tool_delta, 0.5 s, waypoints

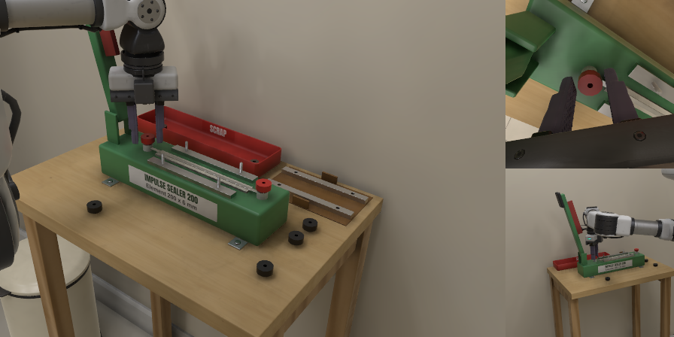R -169 396 804, 0 100 -1, 98 0 18, 31. Base. Camera 487, 2 49 87, 100 -5 0

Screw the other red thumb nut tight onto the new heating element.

R500500499500500494469 B500500500
